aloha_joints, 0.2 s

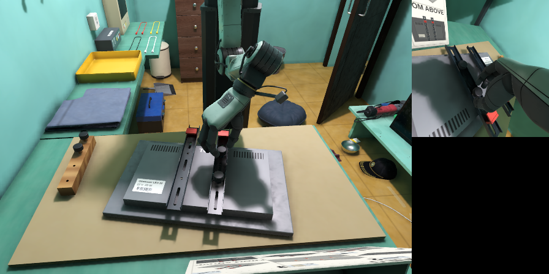R joints -22 11 108 -37 -104 60, 569 72 109, 0 0 -100, 61 -79 0, 34, tips 15 29 148, 31 81 149, 8 84 150, -13 49 75. Torso joints 684. Base. Camera 1128 142 595, -76 -16 -62, -20 98 -1
[-0.376, 0.187, 1.893, -0.641, -1.822, 1.046, 0.30, 0.015, 0.029, 0.148, 0.031, 0.081, 0.149, 0.008, 0.084, 0.150, -0.013, 0.049, 0.075, 0.684, 0.000, 0.000, 0.000]

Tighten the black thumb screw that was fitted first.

[-0.347, 0.163, 1.958, -0.574, -1.754, 0.874, 0.32, 0.018, 0.029, 0.149, 0.030, 0.085, 0.150, 0.008, 0.084, 0.150, -0.013, 0.049, 0.078, 0.684, 0.000, 0.000, 0.000]
